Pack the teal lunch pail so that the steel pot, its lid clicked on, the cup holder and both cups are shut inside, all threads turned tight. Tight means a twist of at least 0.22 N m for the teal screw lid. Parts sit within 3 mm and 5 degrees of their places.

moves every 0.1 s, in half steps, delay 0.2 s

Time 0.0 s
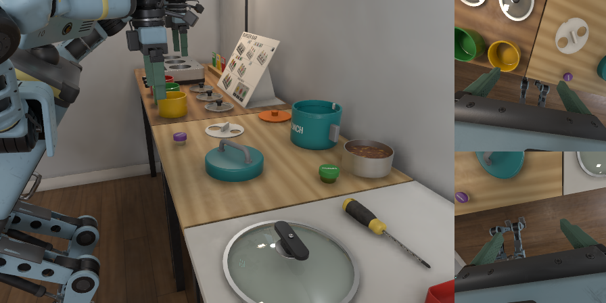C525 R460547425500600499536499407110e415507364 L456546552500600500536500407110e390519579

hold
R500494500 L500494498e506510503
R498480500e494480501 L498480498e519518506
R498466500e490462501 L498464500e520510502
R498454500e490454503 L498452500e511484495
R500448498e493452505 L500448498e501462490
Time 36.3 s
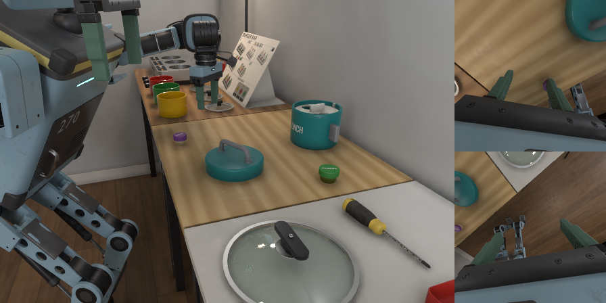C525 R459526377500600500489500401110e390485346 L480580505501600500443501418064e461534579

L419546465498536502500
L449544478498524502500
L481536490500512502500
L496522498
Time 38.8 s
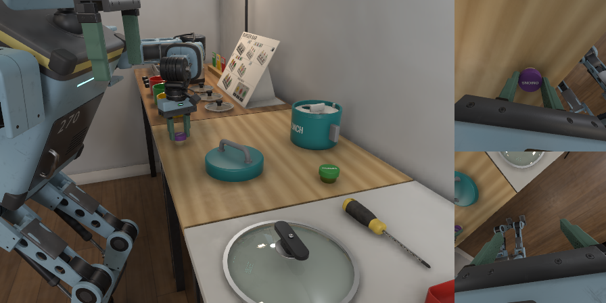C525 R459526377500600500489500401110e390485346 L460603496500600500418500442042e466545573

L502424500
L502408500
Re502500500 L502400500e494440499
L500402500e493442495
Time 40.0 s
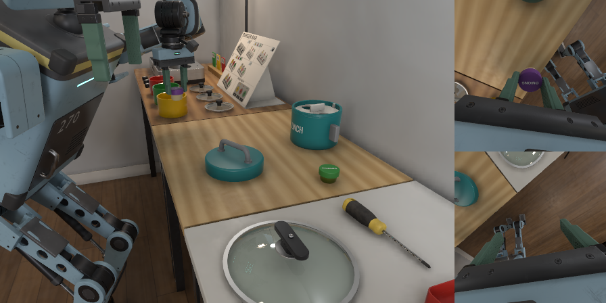C525 R459526377500600500489500401110e390485346 L460566497500600500418500442042e464525572

B509497495
B522493487
B537489478
B547485471
B551484469
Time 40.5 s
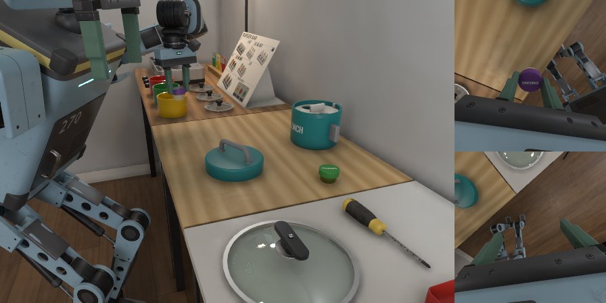C525 R460525374500600499488499401110e391485343 L463566494501600500417501444042e470525569

L500500498 B549484470
B542487475
B530491482
B514496491
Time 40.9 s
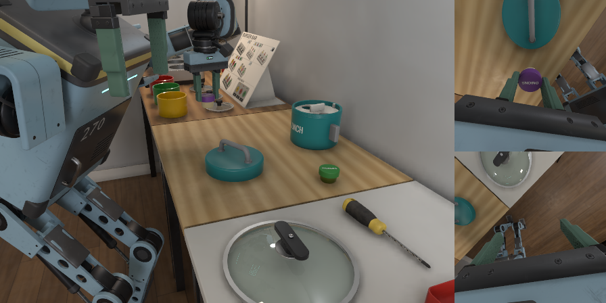C525 R473526355500600500479500402110e400485332 L487566475500600500412500452042e499525549

hold
hold
hold
hold
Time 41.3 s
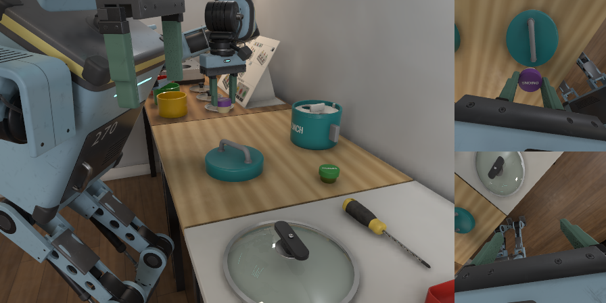C525 R477526348499600500475500403110e404485328 L495566467500600500411500455042e510525541

hold
hold
hold
L517500506
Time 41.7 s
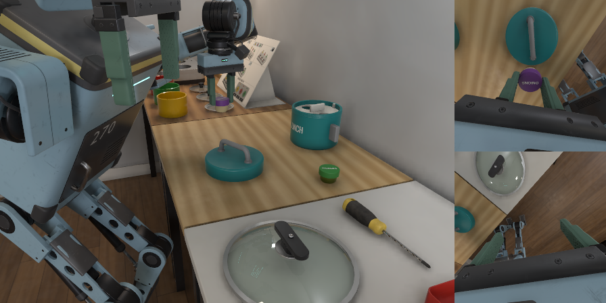C525 R477526349500600500475500403110e403485328 L494566468500600500411500455042e509525542

L540498511
L567496518
L592492526500502500500
L606490530
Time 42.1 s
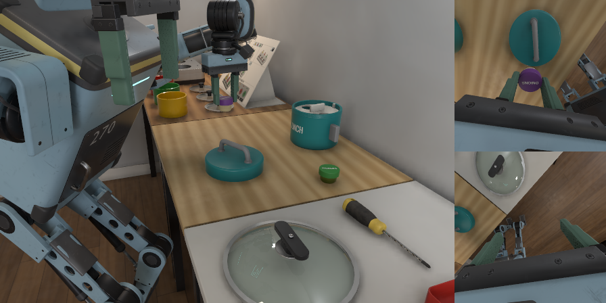C525 R476526349500600500475500403110e403485328 L498566469500600500411500455042e509526543

L612492531500502498500e494506515
L617492533
L617490533500502498500
L617494533
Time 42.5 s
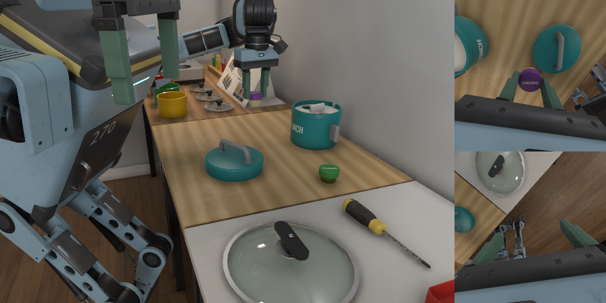C525 R476526349500600500475500403110e403485328 L521564475499600500410499456042e507529548

L619498532502502498500
L617502533e513494470
L614506531500502498500
L606516530500502496500
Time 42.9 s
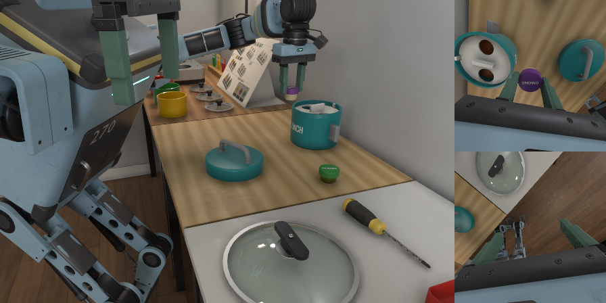C525 R476526349500600500475500403110e403485328 L546562482499600500410499457042e509531545

L592532526
L556538514
L520536502
L504522498
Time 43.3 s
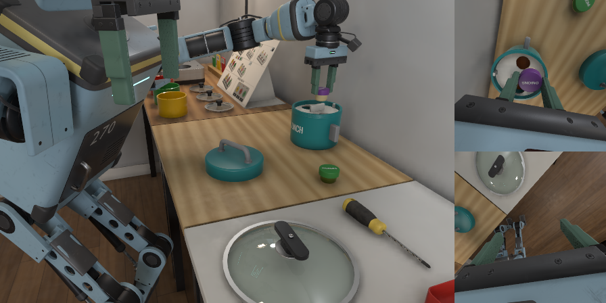C525 R476526349500600500475500403110e403485328 L569566489499600500409499458042e512531537

L500508498
hold
hold
L498510500
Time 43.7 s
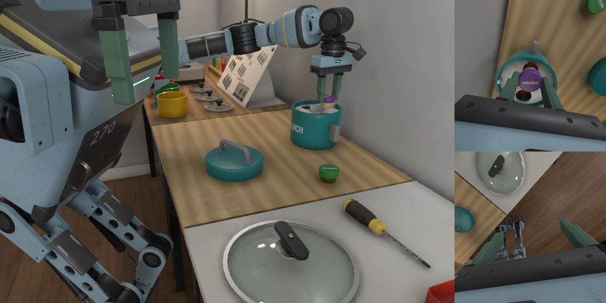C525 R476526349500600500475500403110e403485328 L572572489500600500409500458042e513534536

L496522500
L498528502
L500528502
L500526500
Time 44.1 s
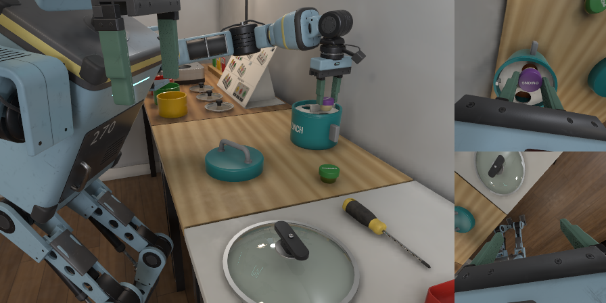C525 R476526349500600500475500403110e403485328 L571574489500600500409500458042e513535537

L498522500e498504504
L500520500e500500502
L500518500
L500512500
